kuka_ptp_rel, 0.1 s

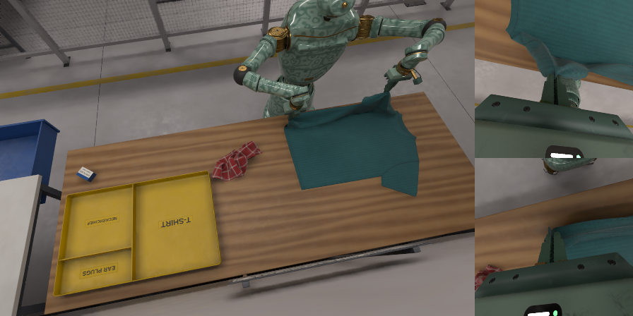R joints 108 51 -90 111 135 -114 98, 484 -228 74, -11 1 -99, 0 100 1, 4. L joints 131 51 -96 107 151 -121 98, 496 244 204, 0 -1 -100, 0 -100 1, 3. Torso joints 191. Base. Camera 1167 -616 1137, -42 5 -91, 17 98 -3

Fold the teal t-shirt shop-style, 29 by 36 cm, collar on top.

R: PTP_REL {A1 -0.11, A2 -0.61, A3 0.07, A4 -1.41, A5 -0.03, A6 -0.16, A7 -0.71}
R: GRIP(0.0)
L: PTP_REL {A1 -0.46, A2 -0.77, A3 0.07, A4 -1.46, A5 -0.35, A6 -0.02, A7 -0.69}
L: GRIP(0.0)
SET_base({forward -5.6, left 0.0, turn_left 0.01})
